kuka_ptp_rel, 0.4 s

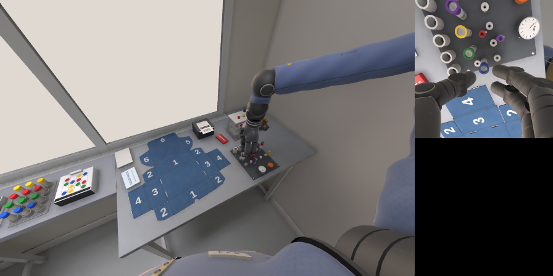R joints 117 51 -123 131 -71 4 -13, 579 -280 108, 1 0 -100, -100 2 -1, 23, tips 0 -24 177, 15 22 178, -15 22 178. Torso joints 749. Base. Camera 136 -19 668, 70 -10 -71, -14 -99 0

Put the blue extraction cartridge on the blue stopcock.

PTP_REL {A1 -2.68, A2 -0.20, A3 -0.52, A4 -0.72, A5 1.14, A6 -2.60, A7 -0.05}
GRIP(23.5)
